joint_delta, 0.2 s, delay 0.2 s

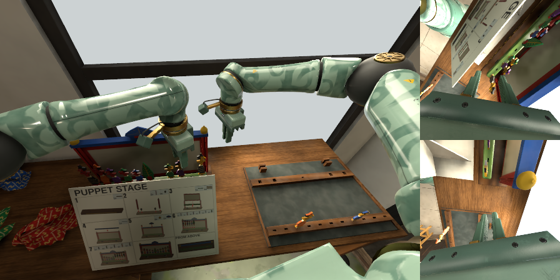R joints 100 39 -107 91 -111 93 -75, 494 -214 287, 0 0 -100, 99 14 0, 11. L joints 91 4 -91 82 123 -108 40, 437 -36 300, 0 1 -100, 96 29 1, 40. Torso joints 482. Base. Camera 106 -25 684, 69 -22 -69, -31 -95 0

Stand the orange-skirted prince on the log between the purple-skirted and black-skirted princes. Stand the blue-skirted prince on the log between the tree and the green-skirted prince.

R524566478501510499345500 L509471499489510501518500 B500500500
